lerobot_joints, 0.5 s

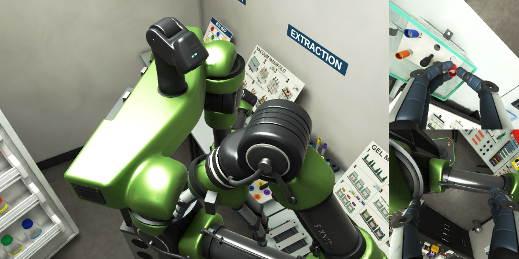R joints 13 92 124 9 105 -8, 209 -267 1637, 0 0 -100, 100 0 0, 126, tips 0 -75 146, 12 74 147, -12 74 147. L joints 87 1 101 -39 -91 -108, 29 624 946, -1 0 -100, -96 27 1, 3, tips 0 11 145, 12 -10 146, -12 -9 146. Torso joints 768. Base. Camera 290 -540 2148, -26 66 -71, 95 30 -7
{"right_j1.pos": 13.4, "right_j2.pos": 91.9, "right_j3.pos": 124.0, "right_j4.pos": 8.9, "right_j5.pos": 104.7, "right_j6.pos": -8.1, "right_grip.pos": 100, "right_thumb_x.pos": 0.0, "right_thumb_y.pos": -74.8, "right_thumb_z.pos": 145.6, "right_index_x.pos": 11.5, "right_index_y.pos": 73.6, "right_index_z.pos": 146.7, "right_middle_x.pos": -11.5, "right_middle_y.pos": 73.6, "right_middle_z.pos": 146.7, "left_j1.pos": 87.4, "left_j2.pos": 0.8, "left_j3.pos": 101.1, "left_j4.pos": -39.3, "left_j5.pos": -91.2, "left_j6.pos": -107.6, "left_grip.pos": 3, "left_thumb_x.pos": 0.0, "left_thumb_y.pos": 11.1, "left_thumb_z.pos": 144.5, "left_index_x.pos": 11.5, "left_index_y.pos": -10.3, "left_index_z.pos": 145.6, "left_middle_x.pos": -11.5, "left_middle_y.pos": -8.7, "left_middle_z.pos": 145.5, "t1.pos": 768.1, "forward.pos": 0.0, "left.pos": 0.0, "turn_left.pos": 0.0}

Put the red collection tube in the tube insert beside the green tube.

{"right_j1.pos": 13.4, "right_j2.pos": 92.0, "right_j3.pos": 124.1, "right_j4.pos": 8.8, "right_j5.pos": 104.5, "right_j6.pos": -8.1, "right_grip.pos": 100, "right_thumb_x.pos": 0.0, "right_thumb_y.pos": -74.8, "right_thumb_z.pos": 145.6, "right_index_x.pos": 11.5, "right_index_y.pos": 73.6, "right_index_z.pos": 146.8, "right_middle_x.pos": -11.5, "right_middle_y.pos": 73.6, "right_middle_z.pos": 146.8, "left_j1.pos": 80.9, "left_j2.pos": 1.5, "left_j3.pos": 93.8, "left_j4.pos": -51.9, "left_j5.pos": -93.6, "left_j6.pos": -94.2, "left_grip.pos": 0, "left_thumb_x.pos": 0.0, "left_thumb_y.pos": -2.5, "left_thumb_z.pos": 138.9, "left_index_x.pos": 11.5, "left_index_y.pos": 1.1, "left_index_z.pos": 140.3, "left_middle_x.pos": -11.5, "left_middle_y.pos": 2.0, "left_middle_z.pos": 140.7, "t1.pos": 768.1, "forward.pos": 0.0, "left.pos": 0.0, "turn_left.pos": 0.0}
